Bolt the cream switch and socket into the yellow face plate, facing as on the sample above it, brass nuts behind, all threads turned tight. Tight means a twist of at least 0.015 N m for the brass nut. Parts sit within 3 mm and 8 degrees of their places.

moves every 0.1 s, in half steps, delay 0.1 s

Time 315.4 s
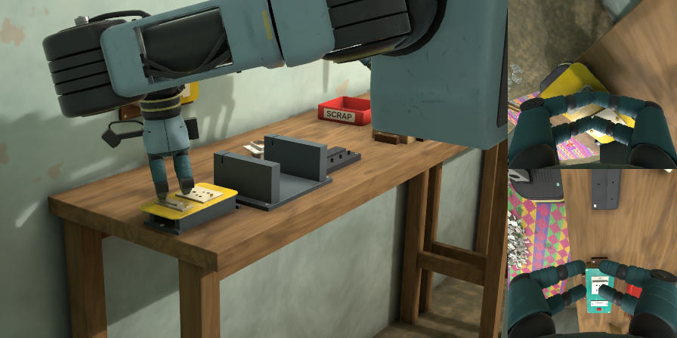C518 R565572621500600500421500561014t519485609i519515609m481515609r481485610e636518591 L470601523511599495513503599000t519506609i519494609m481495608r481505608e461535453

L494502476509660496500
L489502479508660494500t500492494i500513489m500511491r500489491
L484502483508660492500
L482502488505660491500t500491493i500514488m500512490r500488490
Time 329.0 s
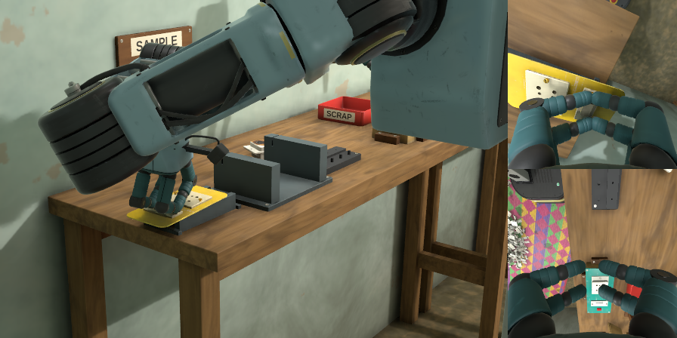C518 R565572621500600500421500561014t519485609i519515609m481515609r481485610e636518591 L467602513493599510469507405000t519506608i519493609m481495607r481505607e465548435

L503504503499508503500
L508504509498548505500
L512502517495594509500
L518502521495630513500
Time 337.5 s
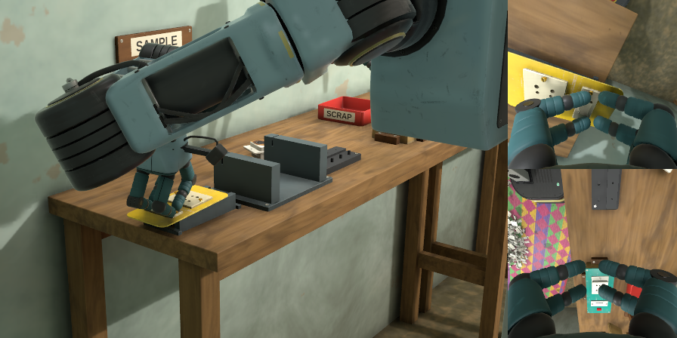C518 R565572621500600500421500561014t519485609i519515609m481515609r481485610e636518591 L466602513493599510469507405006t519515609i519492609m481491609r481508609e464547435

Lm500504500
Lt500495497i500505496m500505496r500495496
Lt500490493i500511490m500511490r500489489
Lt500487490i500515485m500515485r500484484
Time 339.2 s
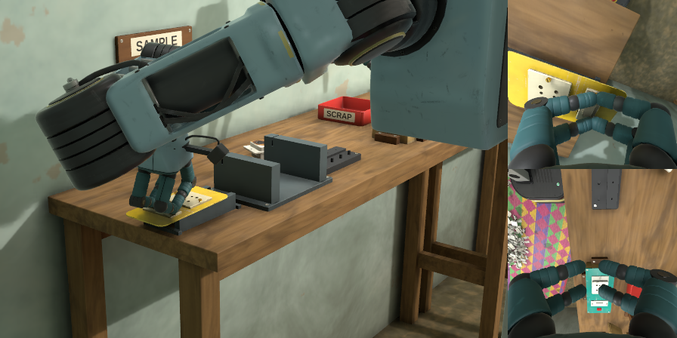C518 R565572621500600500421500561014t519485609i519515609m481515609r481485610e636518591 L467602513493599510469507405000t519510607i519498606m481495607r481505608e464547435

L500496496t500502500i500498500m500498500r500502500
R503502501 L501492497t500504501i500495501m500495500r500505500
L500492500i500489502m500493500r500508500
Lt500502501i500490502r500507500
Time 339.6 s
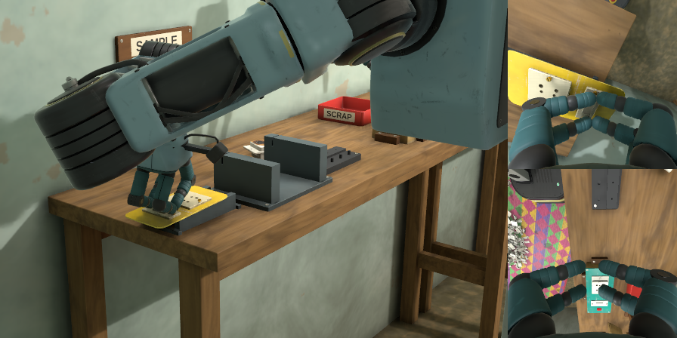C518 R565572621500600500421500561014t519485609i519515609m481515609r481485610e637518591 L466601512493599510469507405003t519514608i519494607m481491608r481509608e464547434

Lt500501501i500492502m500495501
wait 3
Li500499500r500501500
hold
hold
L502506499500498500500
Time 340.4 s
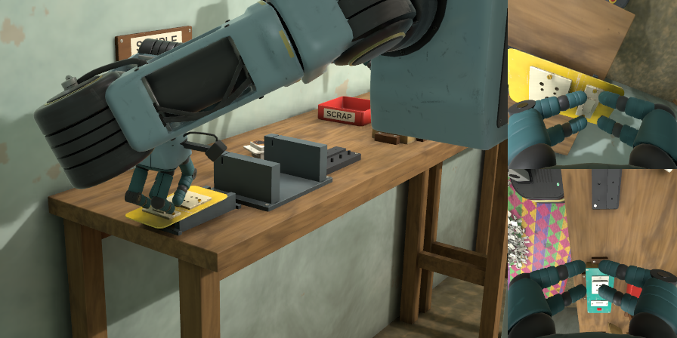C518 R565572621500600500421500561014t519485609i519515609m481515609r481485610e637518591 L466600512493599510469507405013t519515609i519486609m481486609r481515609e464547434

L503512497
hold
L502508499
hold
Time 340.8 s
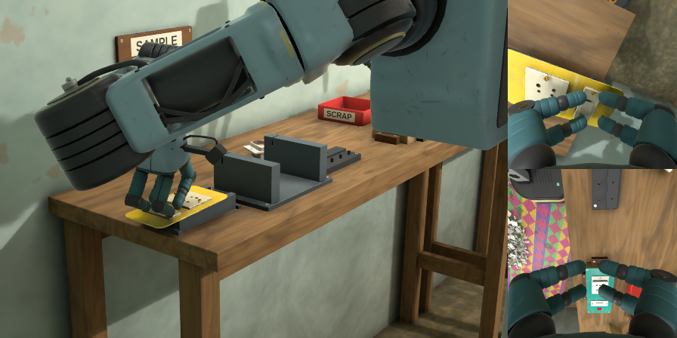C518 R565572621500600500421500561014t519485609i519515609m481515609r481485610e637518591 L466602512493599510470507405013t519515609i519486609m481486609r481515609e464547433

hold
hold
hold
hold
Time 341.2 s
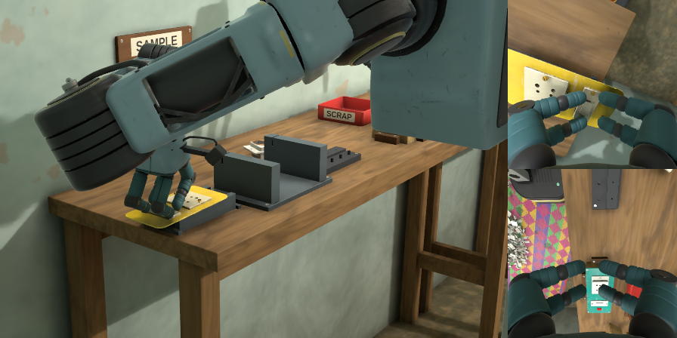C518 R565572621500600500421500561014t519485609i519515609m481515609r481485610e637518591 L466602512493599510470507405013t519515609i519486609m481486609r481515609e464547433

Lt500499500i500501500m500501500r500499500
Lt500495500i500505500m500505500r500495500
hold
Lt500495500i500505500m500505500
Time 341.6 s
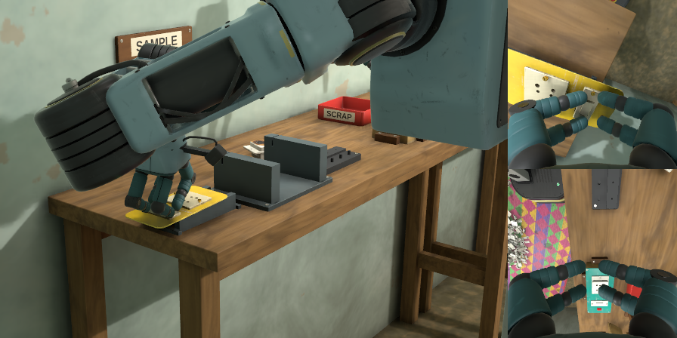C518 R565572621500600500421500561014t519485609i519515609m481515609r481485610e637518591 L466602512493599510470507405006t519511609i519489609m481489609r481512609e464547433

Lt500495500i500505500m500505500r500495500
Lt500495500i500505500m500505500r500495500
Lt500496500i500505500m500505500
Lt500498499i500503498m500503498r500497498
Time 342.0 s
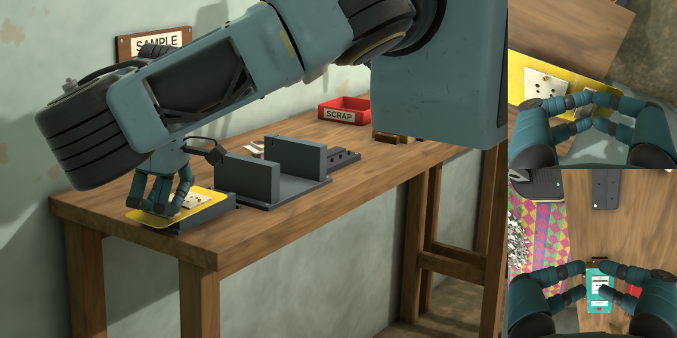C518 R565572621500600500421500561014t519485609i519515609m481515609r481485610e637518591 L466602512493599510470507405000t519506609i519493609m481494609r481507609e464547433

Lt500494495i500510493m500509493r500491493
L507504506t500489491i500516486m500515486r500485486
L510502509i500516486r500485487
L510502509t500492494i500512490m500510492r500490492
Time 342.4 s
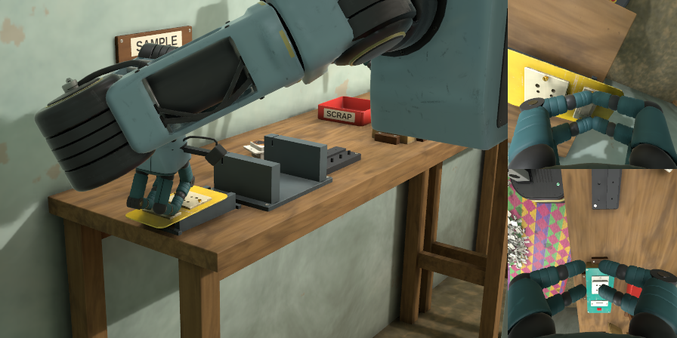C518 R565572621500600500421500561014t519485609i519515609m481515609r481485610e637518591 L466602512493599510470507405000t519506609i519494609m481496608r481505608e465547434

Lt500494496i500510493m500508495r500492495
hold
Lt500493495i500511491m500509493r500490493
Lt500492494i500513489m500511490r500489491
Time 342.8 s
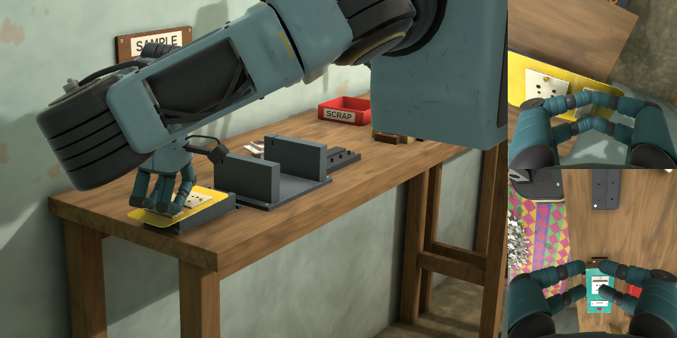C518 R565572621500600500421500561014t519485609i519515609m481515609r481485610e636518591 L467602513493599510470507405000t519506608i519494609m481495609r481506608e465547434

Lt500491493i500514488m500513489r500487489
Lt500490491i500516485m500514487r500486487
Lt500489490i500517483m500515485r500485485
Lt500489491
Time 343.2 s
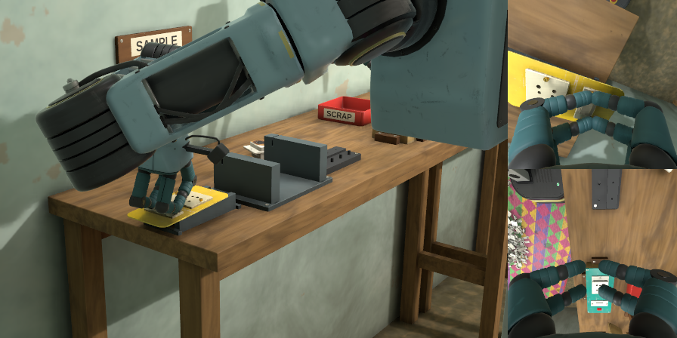C518 R565572621500600500421500561014t519485609i519515609m481515609r481485610e636518591 L467602513493599510470507405000t519506608i519494609m481495608r481505608e465547435

Lr500485486
Lm500515486
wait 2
L507504510497548503500
L512502519494598507500
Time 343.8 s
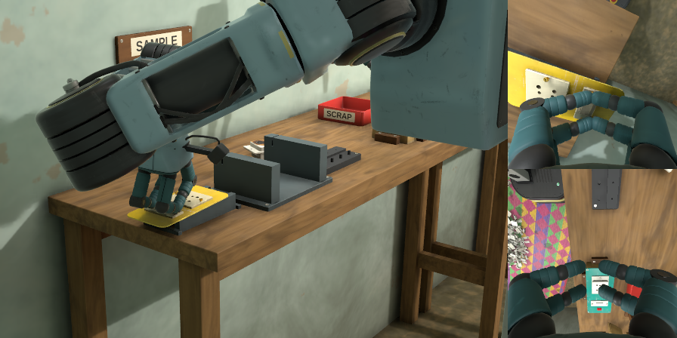C518 R565572621500600500421500561014t519485609i519515609m481515609r481485610e637518591 L467602513493599510469507405000t519505608i519494609m481496608r481505608e464547435

L518502521494634511500
L521502519496650515500
L526502515499654518500
L528502510501658517500e491472474
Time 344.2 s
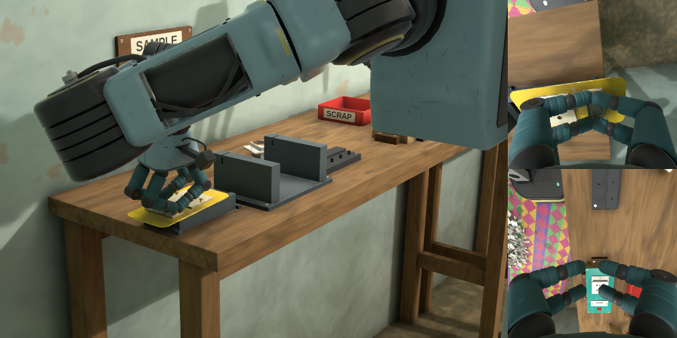C518 R565572621500600500421500561014t519485609i519515609m481515609r481485610e637518591 L469601516494599512409500458000t519506608i519494609m481496608r481505608e463545437

L530502504503658516500e491470465
L528504499504658514500
L525504493507656510500
L524504490506656508500
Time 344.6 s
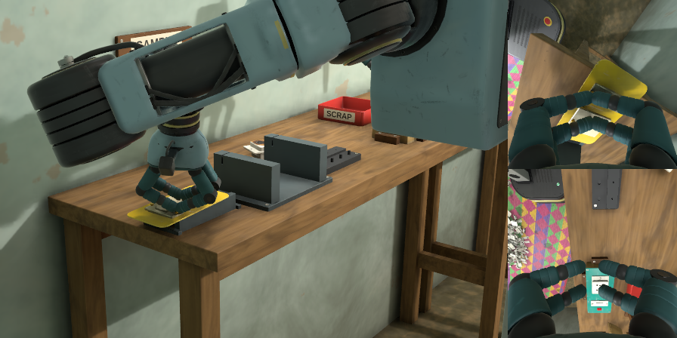C518 R565572621500600500421500561014t519485609i519515609m481515609r481485610e636518591 L474601516500599517410493542000t519506608i519494609m481496608r481505608e462541435

L520504485504656505500
L516504482502656504500
L511504480498658501500
L506504480495658502500
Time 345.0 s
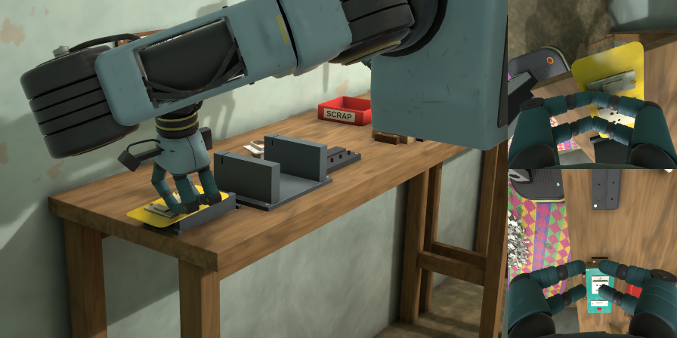C518 R565572621500600500421500561014t519485609i519515609m481515609r481485610e636518591 L476602512511599513474490596000t519506609i519494609m481496608r481505608e461539434

L502504480493658505500
L498504481492658508500e493478510
L493504484491658510500
L490504487492650512500
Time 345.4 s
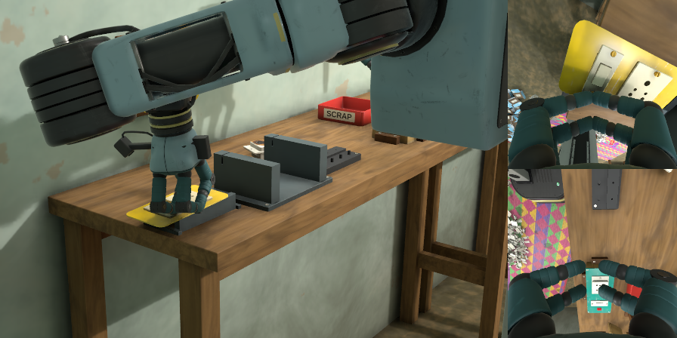C518 R565572621500600500421500561014t519485609i519515609m481515609r481485610e636518591 L476602509513599500548494587000t519506609i519494609m481496608r481505608e460536438

L492504491494608511500i500517485
L497502497496562506500
L502502499
L503502501498510501500
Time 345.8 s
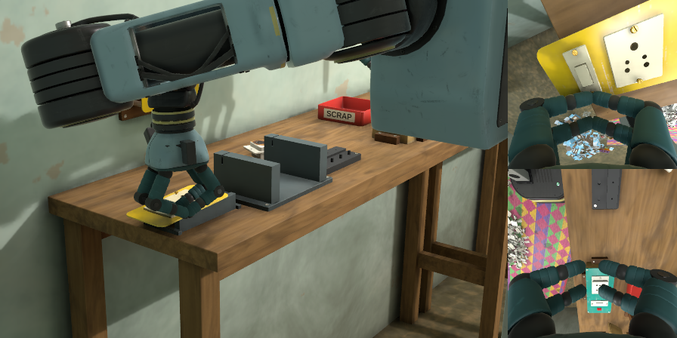C518 R565572621500600500421500561014t519485609i519515609m481515609r481485610e637518590 L474602507505600492588499547000t519506609i519494608m481496608r481505608e460535440

hold
hold
L503502501t500491492i500513490m500512490r500488490
L502500499500496500500t500497498i500505497m500504497r500496497
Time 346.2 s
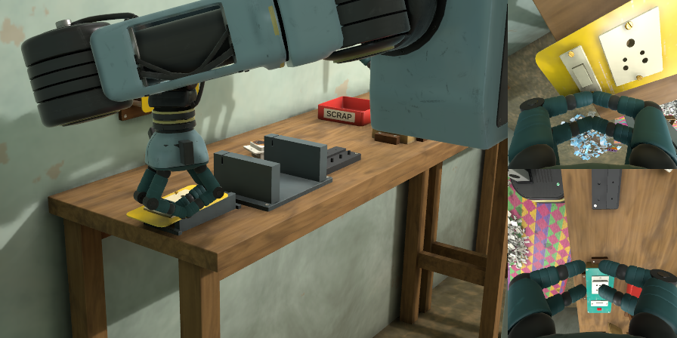C518 R565572621500600500421500561014t519485609i519515609m481515609r481485610e637518590 L474602507505600492589500545000t519506609i519494608m481496608r481505608e460534440

L504496498499484498500t500501500i500499500m500499500r500501500
L504492500499472498500t500504500i500497500m500497500r500503500
L505492502499474498500t500508500i500492500m500492500r500507500
Lm500492500r500507500
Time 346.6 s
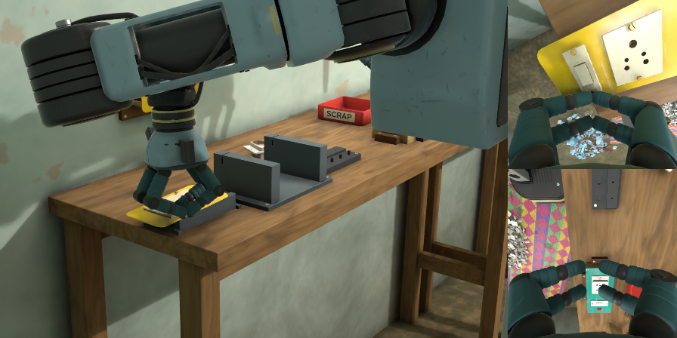C518 R565572621500600500421500561014t519485609i519515609m481515609r481485610e637518590 L474601507506600492585499553000t519508609i519492609m481493609r481508608e460534440

Lt500505500
L503500501
L503500501500498500500
hold
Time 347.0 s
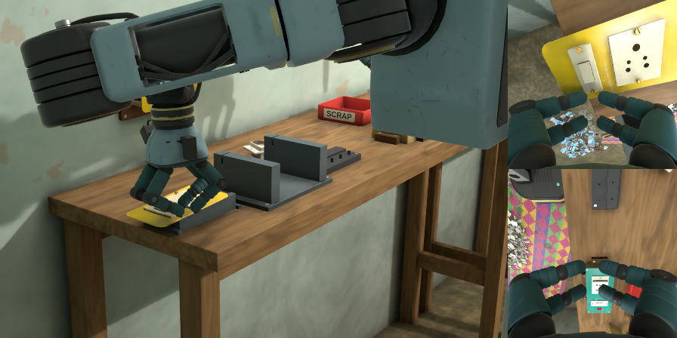C518 R565572621500600500421500561014t519485609i519515609m481515609r481485610e637518591 L474600507507599492582499557012t519514609i519486609m481486609r481514609e460534440

hold
L508502508502454495500
L510502513505410491500
L512500519506374489500
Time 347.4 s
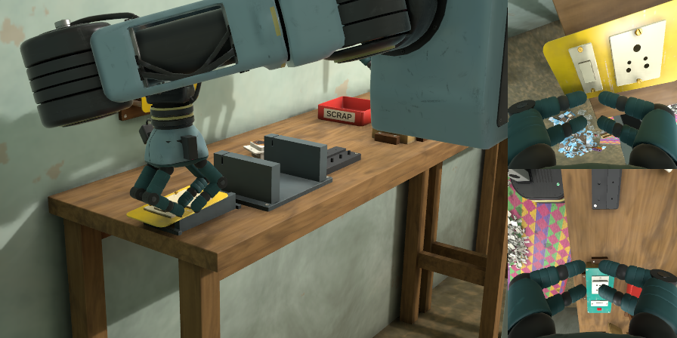C518 R565572621500600500421500561014t519485609i519515609m481515609r481485610e637518591 L474600507509599494574497567012t519514609i519486609m481486609r481514609e460535438

L511500521509360490500
L508500523509356492500
L506500524508354492500e506504449
L499500522507354495500
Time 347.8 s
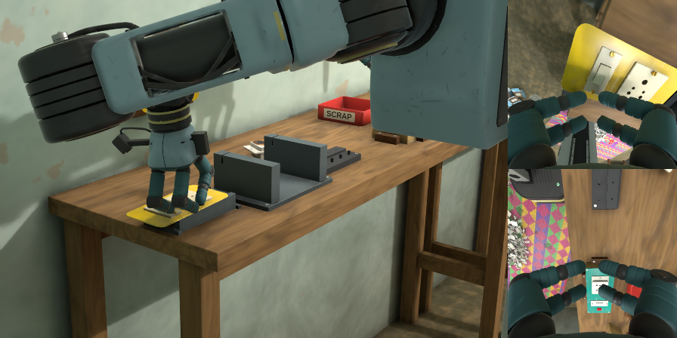C518 R565572621500600500421500561014t519485609i519515609m481515609r481485610e637518591 L476600511513599510497490600012t519514609i519486609m481486609r481514609e461537434

L497500523503354497500
L492500521500352496500
L486500519498352496500
L485502515497352493500
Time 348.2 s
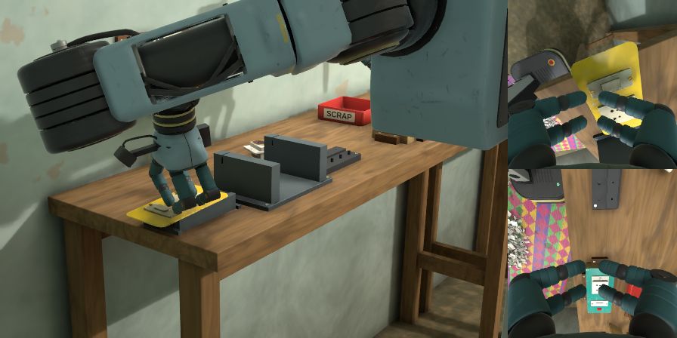C518 R565572621500600500421500561014t519485609i519515609m481515609r481485610e637518591 L474600514505598517433490573012t519514609i519486609m481486609r481514609e461539433

L483502512496354491500
L481502506495354489500e504510494
L479502503497354488500e505510491
L480502498498354486500e504508485
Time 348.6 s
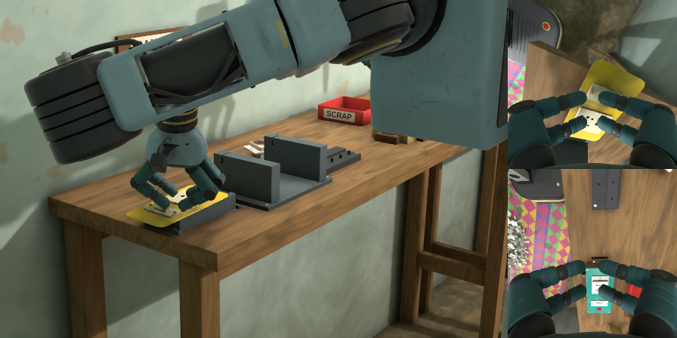C518 R565572621500600500421500561014t519485609i519515609m481515609r481485610e637518591 L471600516496599515400496501012t519514609i519486609m481486609r481514609e462542436

L482502493500352485500
L484502488502352484500
L487504486505358487500
L492510486504388489500
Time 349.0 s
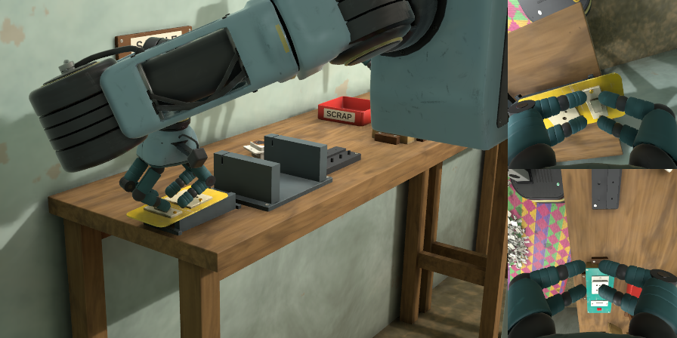C518 R565572621500600500421500561014t519485609i519515609m481515609r481485610e637518591 L467600514494599511438504421012t519514609i519486609m481486609r481514609e463545435

L496512491504422494500
L500512496503456497500
hold
hold
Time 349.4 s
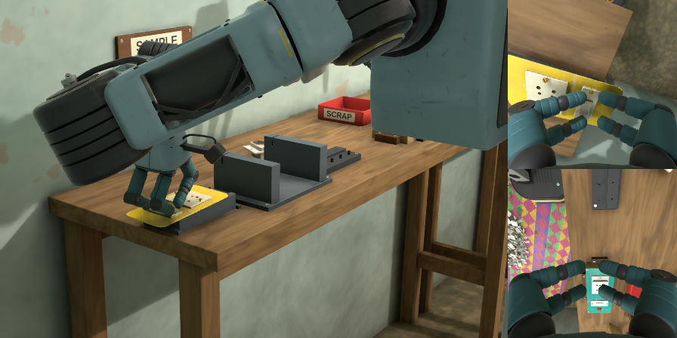C518 R565572621500600500421500561014t519485609i519515609m481515609r481485610e637518591 L466602513493599510468507406012t519514609i519486609m481486609r481514609e464547434

L503502501
hold
hold
hold
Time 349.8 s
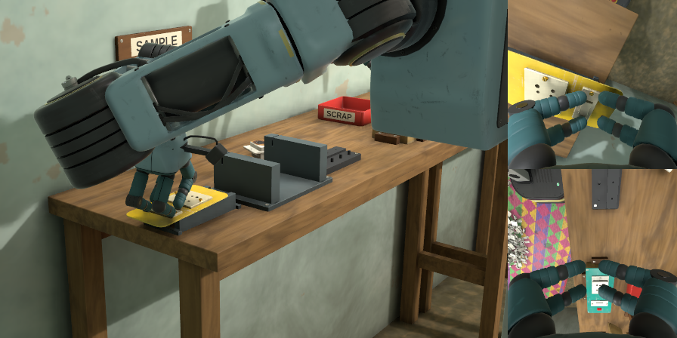C518 R565572621500600500421500561014t519485609i519515609m481515609r481485610e637518591 L466602512493599510469508405012t519514609i519486609m481486609r481514609e464547434

hold
hold
hold
hold
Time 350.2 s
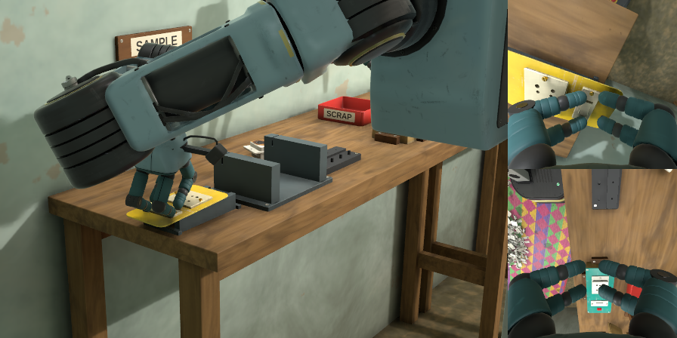C518 R565572621500600500421500561014t519485609i519515609m481515609r481485610e637518591 L466602512493599510469508405012t519514609i519486609m481486609r481514609e464547434

Lt500501500
hold
hold
hold
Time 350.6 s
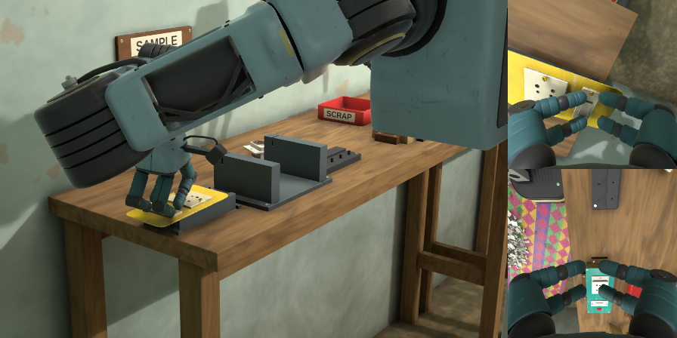C518 R565572621500600500421500561014t519485609i519515609m481515609r481485610e637518591 L466602512493599510469508405013t519515609i519486609m481486609r481514609e464547434

L503500503t500495500i500505500m500505500r500495500
L502500505
Lt500495500
Lt500501499i500505500m500505500r500495500
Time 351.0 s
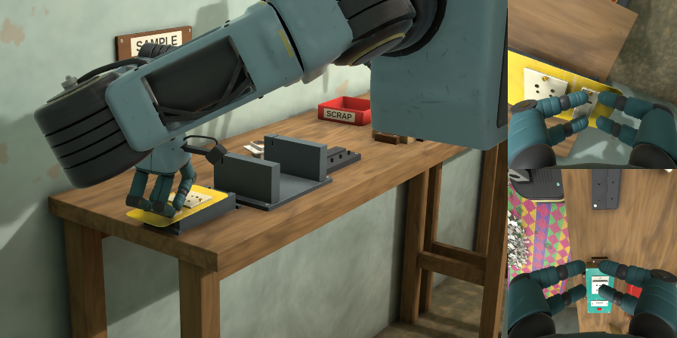C518 R565572621500600500421500561014t519485609i519515609m481515609r481485610e636518591 L466602512493599510469508405007t519513610i519489609m481489609r481511609e464547434

Lt500501499i500505500m500505500r500495500
Li500503500
L503502503t500497499i500501499m500501499r500499499
Lt500493496i500506495m500505495r500495495
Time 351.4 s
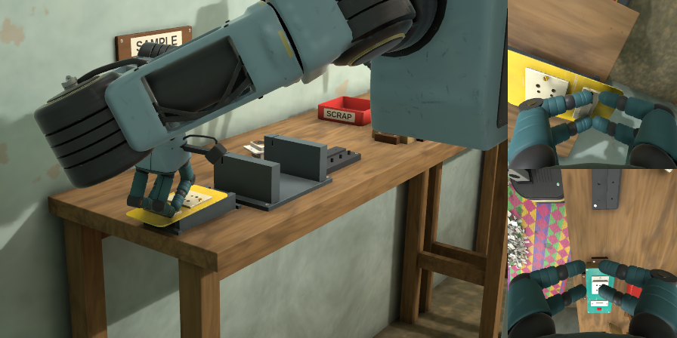C518 R565572622500600500421500561014t519485609i519515609m481515609r481485610e637518591 L466602513493599510469508405006t519515610i519493609m481493609r481507609e464547435

Lt500488492i500511489m500511489r500489489
L505502502t500487490i500516485m500515486r500485486
L505502502t500491493i500513489m500515487r500485487
L507502501t500499504i500498505m500500503r500500503
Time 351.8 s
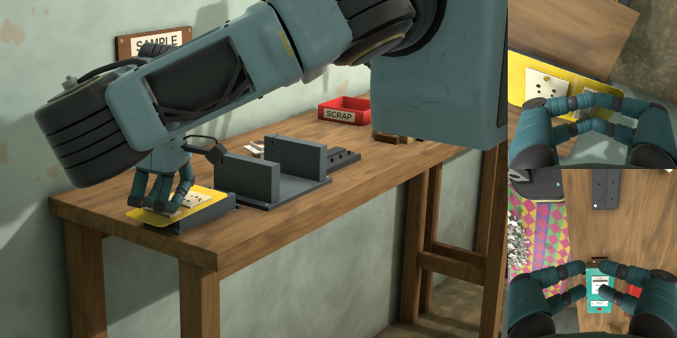C518 R565572621500600500421500561014t519485609i519515609m481515609r481485610e637518591 L466602513493599510469508405000t519508605i519498604m481495606r481505606e464547435

Lt500500504i500497505r500501503
Li500497504m500499502r500501502
Lt500501500i500498501m500498500r500502500
Lt500500498i500501499m500501497r500499497
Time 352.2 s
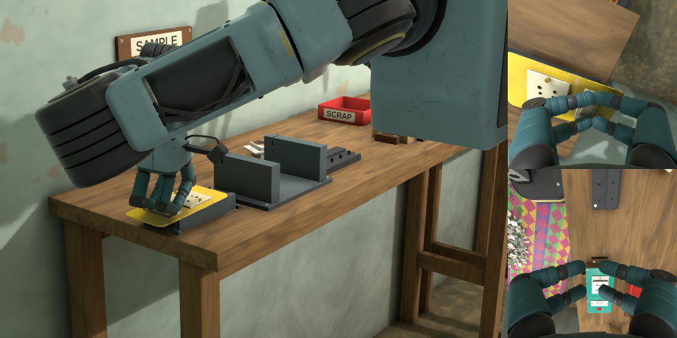C518 R565572621500600500421500561014t519485609i519515609m481515609r481485610e637518591 L467602513493599510469508405000t519509610i519495608m481493610r481507610e464547435

Li500501499r500498498
L503504501t500495496i500507494m500509493r500492493
Lt500491493i500513489m500514488r500486488
L503502501t500494495i500509493m500510492r500490492
